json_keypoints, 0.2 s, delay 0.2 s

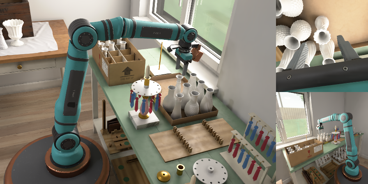R 718 -127 198, -1 1 -100, 18 98 1, 66. Base. Camera -269 -1169 962, 47 69 -55, 85 -53 6
{"arm": {"points": [718.8, -127.9, 317.6, 710.5, -169.0, 197.3, 725.7, -84.8, 197.9]}, "base": [0.0, 0.0, 0.000]}

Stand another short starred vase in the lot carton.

{"arm": {"points": [719.4, -127.6, 315.1, 711.4, -169.3, 195.0, 726.6, -85.1, 195.2]}}
